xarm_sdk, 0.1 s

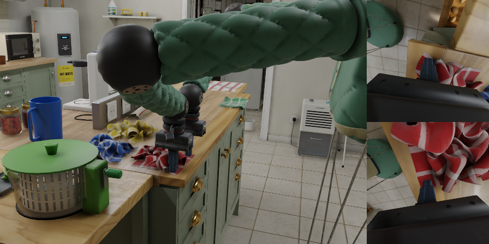R 623 -85 924, 0 0 -100, 100 -1 0, 0. L 626 70 924, 0 0 -100, 100 -1 0, 0. Base. Camera 255 1087 1400, 30 -91 -28, -95 -32 2
right.set_servo_cartesian([623.4, -84.8, 923.8, -179.9, -0.3, 89.3])
right.set_gripper_position(0)
left.set_servo_cartesian([625.8, 69.9, 923.7, 179.9, 0.2, 89.4])
left.set_gripper_position(0)
base.move(0.0, 0.0, 0.0)

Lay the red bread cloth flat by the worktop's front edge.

right.set_servo_cartesian([620.9, -88.0, 922.4, -179.8, -0.2, 89.3])
left.set_servo_cartesian([623.3, 69.5, 922.3, 179.9, 0.1, 89.4])
